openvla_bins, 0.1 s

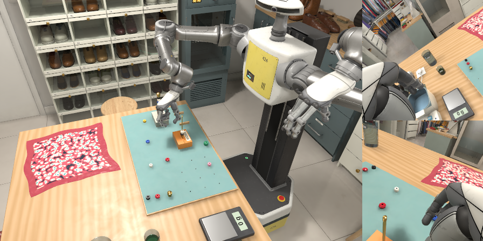R -48 18 1255, 17 92 35, -88 30 -37, 17, tips 16 27 122, 18 74 124, 7 47 80, -11 43 71. L 332 5 750, 1 78 62, 92 -25 31, 104, tips 9 10 133, 25 -112 135, 6 -113 135, -11 -113 131. Base. Camera 888, -1 -78 -62

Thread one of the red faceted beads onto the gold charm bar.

124 139 121 128 117 119 43 128 128 128 128 128 128 128 128 128 128 128 128 128 128 128 128 128 128 255 128 128 128 128 128 128 128 128 128 128 128 128 128 128 128
